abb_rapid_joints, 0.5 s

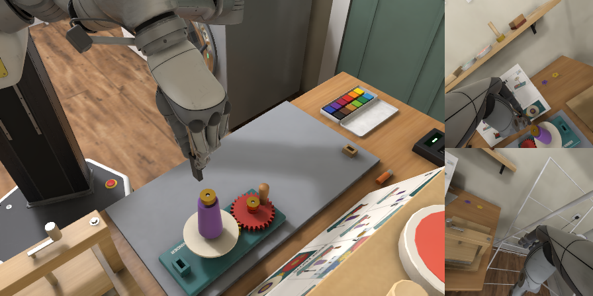R joints 100 43 -64 103 -108 94 -100, 562 6 290, 0 0 -100, 100 0 0, 104, tips 9 -10 133, 25 112 135, 7 113 135, -11 113 131. L joints 48 80 -24 118 63 -96 65, 612 453 287, 0 1 -100, -91 -41 -1, 3, tips 16 -37 134, 17 -63 135, 7 -48 68, -11 -47 61. Torso joints 596. Camera 961 406 651, -68 17 -71, 27 96 -3
T_ROB_R: MoveAbsJ [100.0,42.6,-64.1,103.5,-107.9,94.5,-99.9], vmax, fine, tool0;
T_ROB_R: g_MoveTo 103.7;
T_ROB_R: Set_thumb [8.8,-10.0,133.1];
T_ROB_R: Set_index [24.9,112.2,134.9];
T_ROB_R: Set_middle [6.5,112.7,135.3];
T_ROB_R: Set_ring [-11.4,113.1,131.3];
T_ROB_L: MoveAbsJ [47.8,80.1,-23.6,118.0,62.8,-96.1,64.9], vmax, fine, tool0;
T_ROB_L: g_MoveTo 2.8;
T_ROB_L: Set_thumb [16.3,-36.7,133.9];
T_ROB_L: Set_index [17.0,-63.0,135.2];
T_ROB_L: Set_middle [7.4,-48.4,67.7];
T_ROB_L: Set_ring [-10.7,-46.6,60.5];
Set_torso [595.6];

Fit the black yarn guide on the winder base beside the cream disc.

T_ROB_R: MoveAbsJ [100.0,42.6,-64.1,103.5,-107.9,94.5,-99.8], vmax, fine, tool0;
T_ROB_L: MoveAbsJ [41.6,71.3,-31.7,120.6,48.7,-92.2,72.1], vmax, fine, tool0;
T_ROB_L: g_MoveTo 0.0;
T_ROB_L: Set_thumb [17.3,-55.7,127.8];
T_ROB_L: Set_index [20.3,-44.1,127.9];
T_ROB_L: Set_middle [7.4,-48.3,67.5];
T_ROB_L: Set_ring [-10.6,-46.7,60.5];
